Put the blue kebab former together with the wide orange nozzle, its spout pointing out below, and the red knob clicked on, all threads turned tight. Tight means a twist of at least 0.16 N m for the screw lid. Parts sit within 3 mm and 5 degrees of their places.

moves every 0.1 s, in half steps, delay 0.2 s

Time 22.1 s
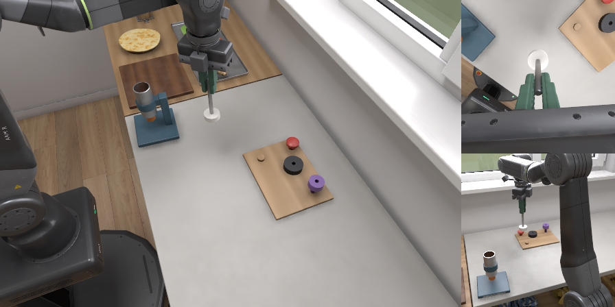C552 R482627399500600500594499466009e400552359

R406484552501488502500
R407484554501488502500
R405488555501486502500
R405490555501484502500
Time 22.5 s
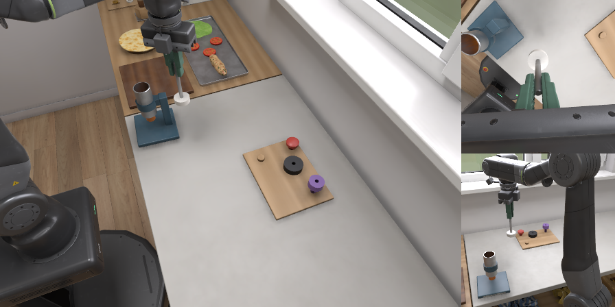C552 R462624411501600500597499474009e389549356

R408494553500480500500
R416498549500478500500
R437506537501476502500
R461514522501476502500
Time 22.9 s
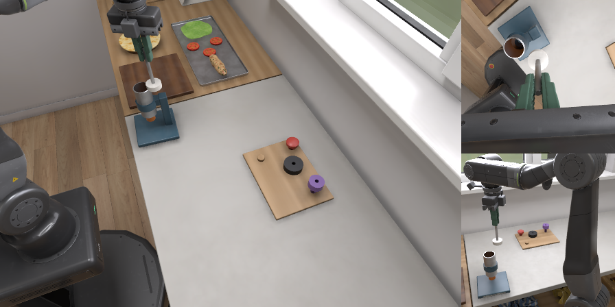C552 R441622424501600500599499486009e382547354

R482510510501486502500
hold
hold
hold
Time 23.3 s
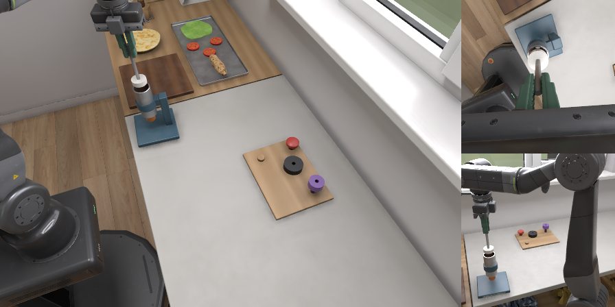C552 R432624430500600500600500501009e380547355

hold
hold
R502500496
hold
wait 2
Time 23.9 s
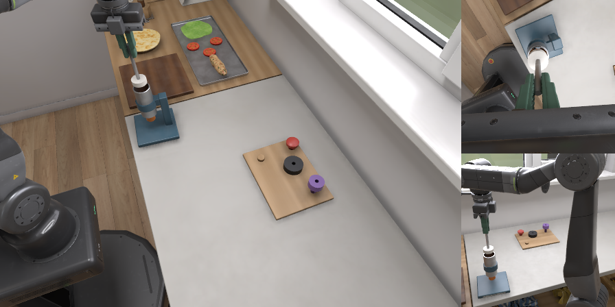C552 R432624429500600500600500501009e380547355

R500510500
R500522500
R500528497
R500530497
R500544497
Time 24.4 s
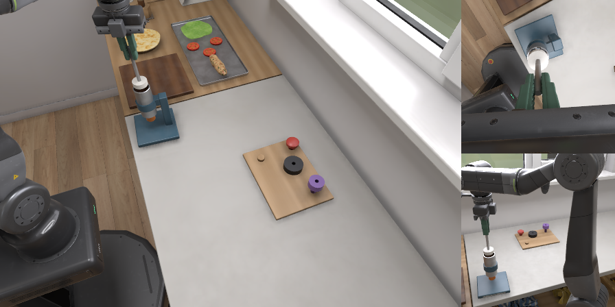C552 R432626430500600500600500501009e380548355

R499560498
R499564498
R499558498
R500544497
